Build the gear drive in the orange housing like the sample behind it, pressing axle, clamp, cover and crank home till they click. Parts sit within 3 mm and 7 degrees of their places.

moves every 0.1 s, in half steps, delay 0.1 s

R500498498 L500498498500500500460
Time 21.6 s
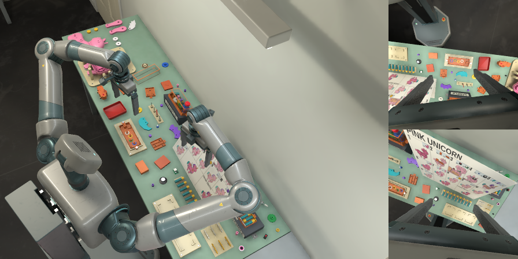C555 R513830453500600500570500428128e552776379 L434825515500600500430500572128e355773542

L507512511500506500460
L522536532500518500460
L536560554500530500460
L546578571500538500460
L551586581500542500481
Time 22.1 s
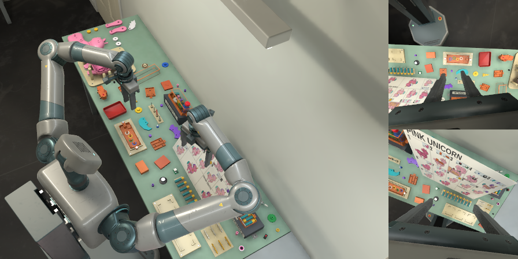C555 R513830453500600500570500428128e552776379 L438832521500600499438500579035e357777544

L553590583502542500500e536552520
R498498496 L553590583502544500500e538550518
L555590583502544498500e542550516
L555590585502544498500e544548513
L556590587502544498500
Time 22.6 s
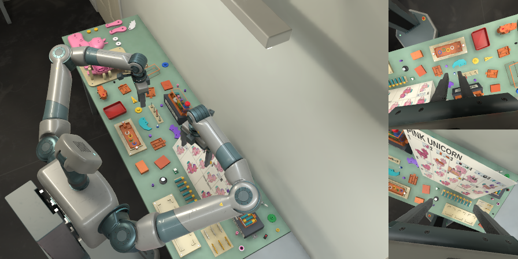C555 R513830453500600500570500428128e552775379 L449850538499600499465501594029e364788548

L556590587504544498500
L555590585504544498500
L548592573502538498500
L539592558502532500500
L524582540502520500500
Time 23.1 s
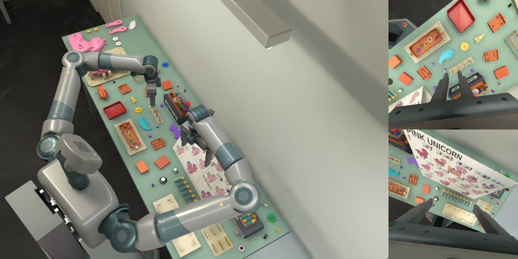C555 R513830453500600500570500428128e552775379 L460870556500600499495501600029e374798550

L514564521
L505540508502504498500e510516501
L502520500
L500506498
hold
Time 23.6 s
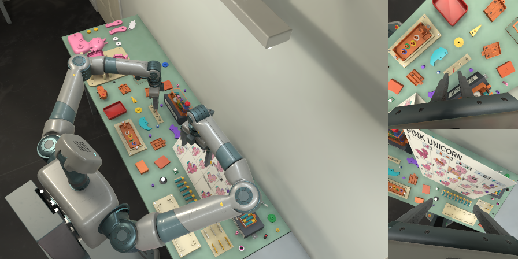C555 R513830453500600500570500428128e552775379 L463881560500600500502500600029e378804551

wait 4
L500496496
hold
L500496496
hold
L498496496
hold
hold
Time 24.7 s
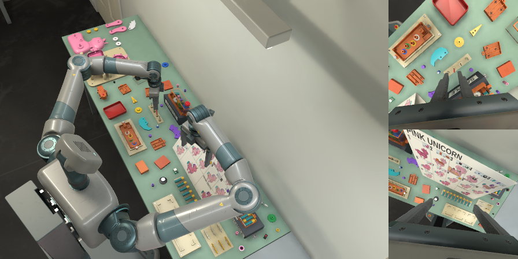C555 R513830453500600500570500428128e552775379 L463881560500600500502500600029e378804551

L500514500500500500488
L500530504
L500548504
L500552502
L500552498
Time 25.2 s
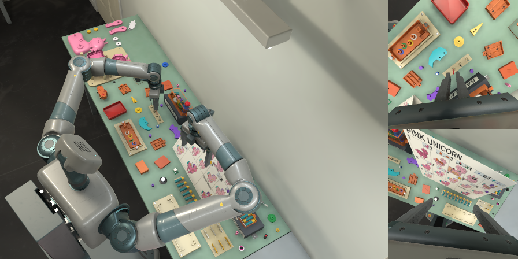C555 R513830453500600500570500428128e552775379 L463886560500600500502500600017e379806551

L500546498502500500500
L500532496
hold
L500502498
L500498498500500500483
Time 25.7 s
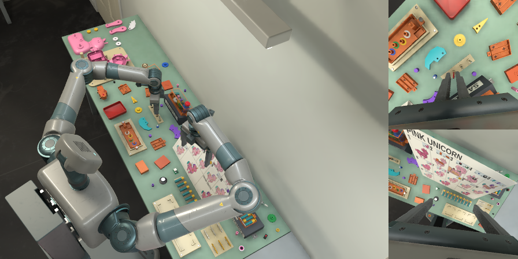C555 R513830453500600500570500428128e552775379 L463894560500600500502500600017e379811551

hold
hold
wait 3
L500462498
L498426496e500464498
L495390490500504500500e494446497
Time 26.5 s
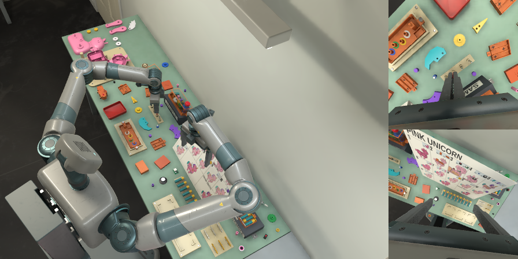C555 R513830453500600500570500428128e552775379 L463892560500600500502500600004e379809551

L488380479500510500500e487440495
L470406449500530500500
L453442417500550500500
L438476392500566500500
L433490383498574502500
